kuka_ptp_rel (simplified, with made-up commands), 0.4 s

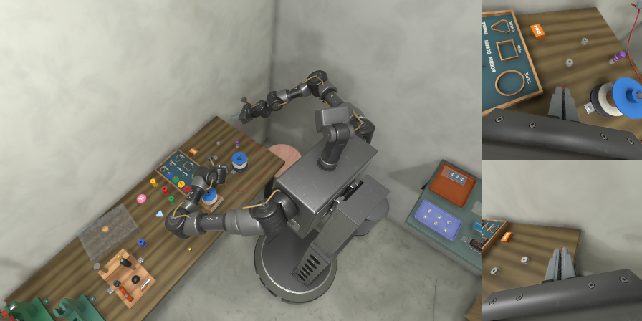R joints 81 31 -110 87 -10 -24 -81, 715 -123 104, 71 43 -56, 52 -85 0, 3. L joints 58 42 -75 118 -54 -46 -67, 537 161 70, 56 -31 -77, -45 -89 3, 3. Torso joints 797. Base. Camera -152 558 1392, 41 -34 -85, -68 -74 -3

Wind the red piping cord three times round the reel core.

R: PTP_REL {A1 9.04, A2 9.25, A3 0.49, A4 13.39, A5 -7.10, A6 -0.50, A7 4.26}
R: GRIP(6.0)
L: PTP_REL {A1 -5.55, A2 7.07, A3 1.18, A4 9.84, A5 8.72, A6 2.87, A7 -13.85}
L: GRIP(6.2)
